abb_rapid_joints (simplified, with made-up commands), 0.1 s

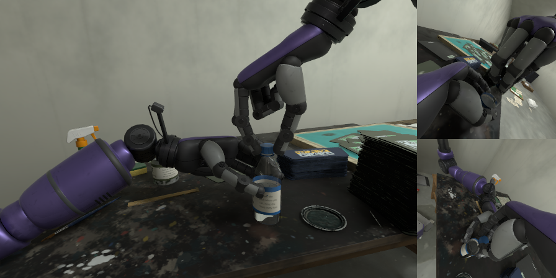R joints 88 23 -83 91 101 -61 -30, 706 44 198, 1 0 -100, -6 100 0, 21, tips 26 53 218, 42 100 220, 11 102 219, -18 75 98, -39 73 89. L joints 17 17 -15 105 70 -56 29, 709 48 101, -16 -91 -38, -99 17 0, 56, tips 27 -40 217, 36 -122 219, 7 -122 219, -22 -118 212, -48 -122 191. Torso joints 416. Camera 261 -113 338, 79 56 -26, 56 -82 -6
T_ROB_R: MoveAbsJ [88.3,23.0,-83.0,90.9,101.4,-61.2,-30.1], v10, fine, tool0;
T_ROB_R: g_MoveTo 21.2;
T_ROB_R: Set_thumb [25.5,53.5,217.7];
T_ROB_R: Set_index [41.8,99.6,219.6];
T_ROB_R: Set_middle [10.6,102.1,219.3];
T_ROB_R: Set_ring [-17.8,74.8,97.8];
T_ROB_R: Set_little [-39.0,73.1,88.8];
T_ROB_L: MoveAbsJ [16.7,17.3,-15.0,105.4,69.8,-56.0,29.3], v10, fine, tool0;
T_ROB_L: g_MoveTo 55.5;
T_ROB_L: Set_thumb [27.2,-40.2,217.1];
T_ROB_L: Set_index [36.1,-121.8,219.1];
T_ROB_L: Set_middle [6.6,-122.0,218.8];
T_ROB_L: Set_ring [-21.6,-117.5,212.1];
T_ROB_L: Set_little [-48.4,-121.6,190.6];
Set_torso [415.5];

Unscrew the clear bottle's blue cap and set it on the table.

T_ROB_R: MoveAbsJ [82.6,17.6,-73.9,81.9,104.7,-75.7,-49.9], v400, fine, tool0;
T_ROB_R: g_MoveTo 6.0;
T_ROB_R: Set_thumb [25.9,80.1,210.1];
T_ROB_R: Set_index [38.7,85.6,214.6];
T_ROB_R: Set_middle [9.7,89.6,214.1];
T_ROB_R: Set_ring [-18.2,75.3,97.4];
T_ROB_R: Set_little [-38.2,73.0,88.8];
T_ROB_L: MoveAbsJ [16.7,17.3,-15.0,105.1,70.2,-56.0,28.9], v20, fine, tool0;
T_ROB_L: g_MoveTo 40.7;
T_ROB_L: Set_thumb [28.3,-63.3,212.0];
T_ROB_L: Set_index [35.8,-108.5,216.3];
T_ROB_L: Set_middle [6.9,-115.5,216.9];
T_ROB_L: Set_ring [-21.5,-116.8,211.9];
T_ROB_L: Set_little [-48.3,-121.4,190.6];
Set_torso [416.7];
